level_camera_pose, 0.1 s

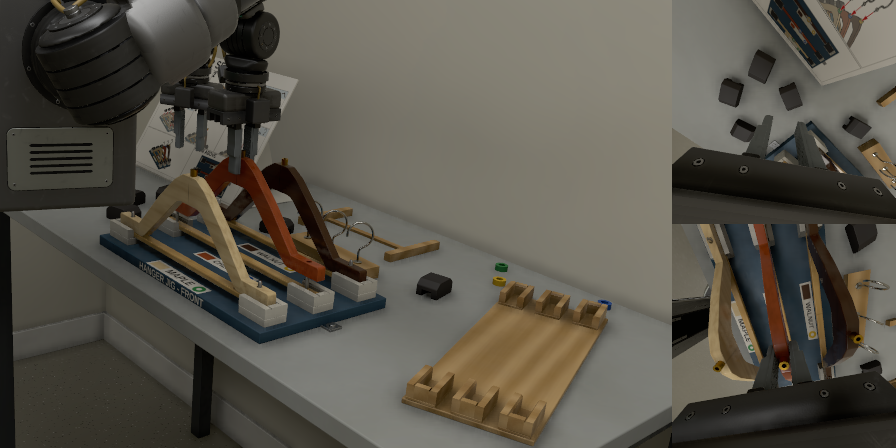R -120 351 1361, 0 100 0, 75 0 67, 16. L -251 397 1677, 0 100 0, 97 0 -26, 32. Base. Camera 1359, 3 30 95, 100 -9 0
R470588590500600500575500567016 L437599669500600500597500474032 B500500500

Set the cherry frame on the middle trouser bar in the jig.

R470590590500600500575500567000
